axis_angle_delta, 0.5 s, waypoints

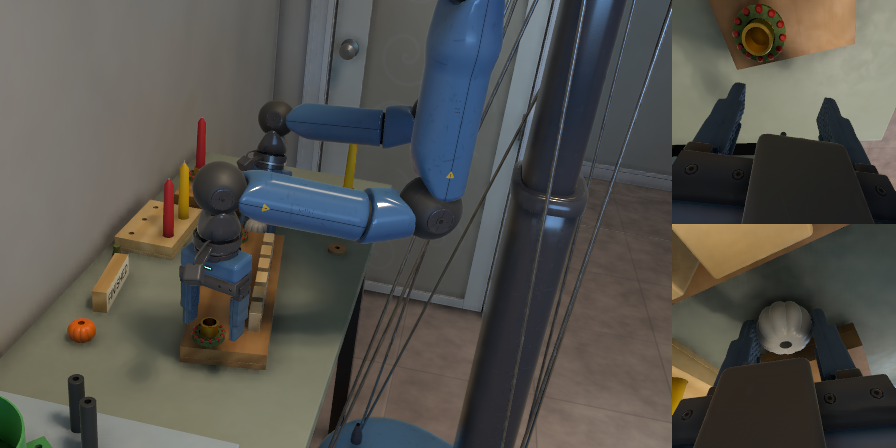R 420 -120 27, 4 27 -96, -99 14 0, 51. L 361 347 102, 0 0 -100, -97 23 0, 71. Base. Camera 61 1308 803, 12 -88 -46, -98 -19 11

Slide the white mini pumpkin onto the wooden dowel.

right position: -0.2 2.6 5.9; rotation: -0.69 -0.28 -0.67 0.7; gripper: 4.5
left position: 0.0 0.0 0.0
base: 0.0 0.0 0.0
